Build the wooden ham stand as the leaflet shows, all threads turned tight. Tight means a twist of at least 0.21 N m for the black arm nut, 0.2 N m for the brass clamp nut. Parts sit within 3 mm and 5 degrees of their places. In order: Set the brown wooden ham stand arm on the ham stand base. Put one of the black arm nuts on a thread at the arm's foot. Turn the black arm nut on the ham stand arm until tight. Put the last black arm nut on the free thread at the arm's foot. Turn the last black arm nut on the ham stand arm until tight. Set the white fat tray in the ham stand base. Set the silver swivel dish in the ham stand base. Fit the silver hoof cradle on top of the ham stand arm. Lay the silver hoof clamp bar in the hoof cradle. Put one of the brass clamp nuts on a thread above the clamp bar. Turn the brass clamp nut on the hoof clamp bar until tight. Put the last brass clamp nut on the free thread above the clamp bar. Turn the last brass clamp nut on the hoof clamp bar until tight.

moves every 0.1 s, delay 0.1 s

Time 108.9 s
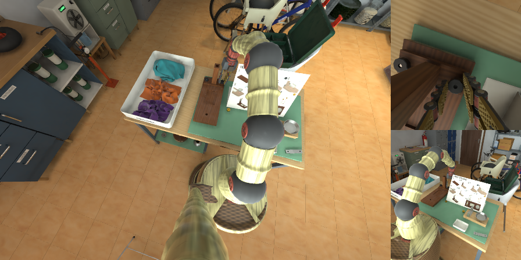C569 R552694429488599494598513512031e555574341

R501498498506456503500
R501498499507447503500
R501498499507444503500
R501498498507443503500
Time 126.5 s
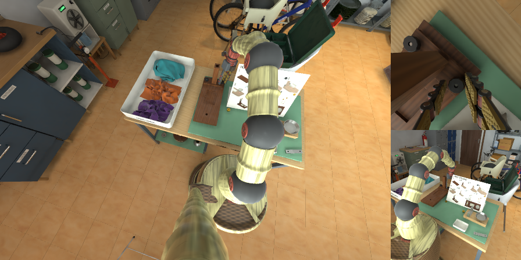C569 R552694429487599494580514559038e555574341

R501498499508443504500
R501498499507443503500
R501498499507443503500
R500498498507443503500
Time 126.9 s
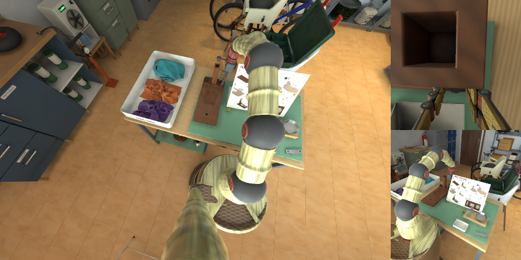C569 R552694429488599494507507600038e555574341

R501499498508443503500
R501498499508443504500
R501498499507443504500
R501498499508443503500
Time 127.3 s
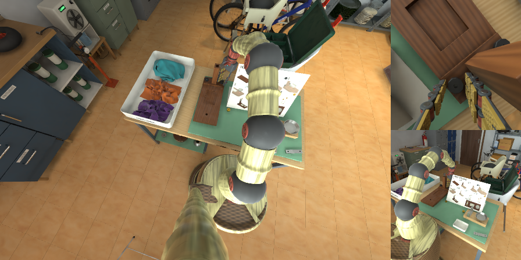C569 R552694429487599494429495570038e555574340

R501499498508445503500
R501498499506452503500
R501498499505462502489
R501498499503479501500
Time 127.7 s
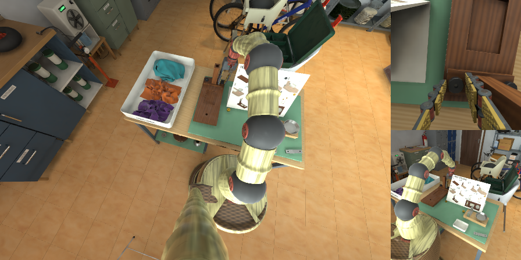C569 R552695429487599494401487500038e555575341

hold
hold
hold
R500498499
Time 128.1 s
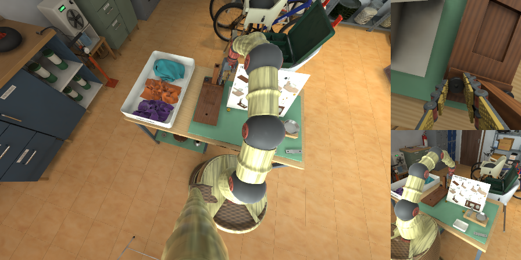C569 R553694429487599494402487488030e555575340

hold
R500498499500500500496
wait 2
R500498499499514500500
R500498499496531499500
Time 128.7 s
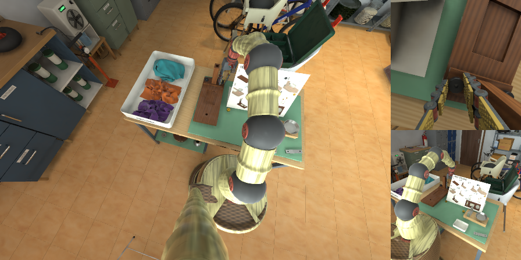C569 R552695429487599494401487491030e555575340

R500498499494544498500
R500498499493553497500
R500498499493557497500
R500498499493557497500
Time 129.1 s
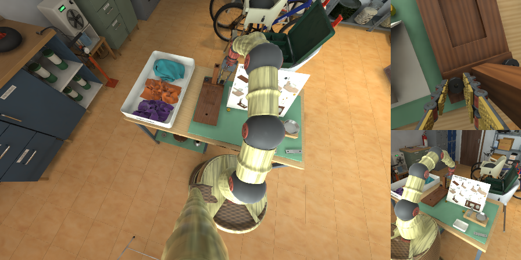C569 R552695429487599494418493557030e555574340

R501497499492557497500
R501497499492557497500
R501498499493557497500
R501498498493557497500
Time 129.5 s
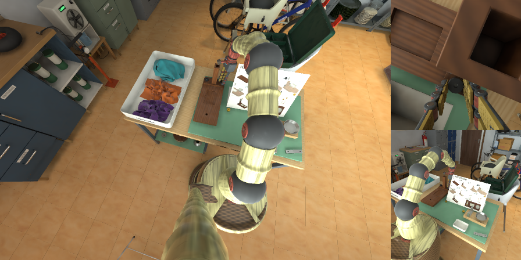C569 R552695429487599494490504599029e555574341

R500498498492557497500
R500498498491557497500
R500498498491557497500
R501499498492556498500
